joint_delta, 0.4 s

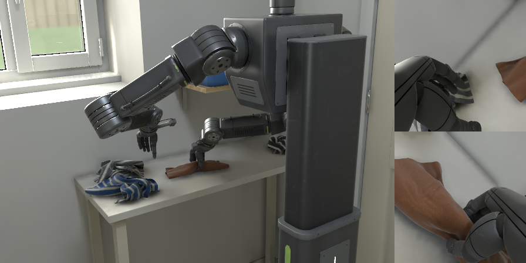R joints 28 10 -60 76 -4 -63 62, 511 -5 816, 1 0 -100, 100 0 1, 15, tips 13 27 103, 17 55 105, 4 55 105, -11 53 103, -24 53 92. L joints 39 52 -67 106 28 -47 51, 510 181 922, 5 -8 -100, -97 25 -7, 49, tips 12 -8 104, 18 -71 105, 3 -70 105, -10 -71 102, -23 -73 92. Torso joints 853. Base. Camera -798 792 1420, 82 -50 -29, -53 -85 -3

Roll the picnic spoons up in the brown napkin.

R500502501504502498499485t500504499i500498499m500499500r500499499l500500500 L500500500500500500500501t500500500i500500500m500501500r500501500l500500500
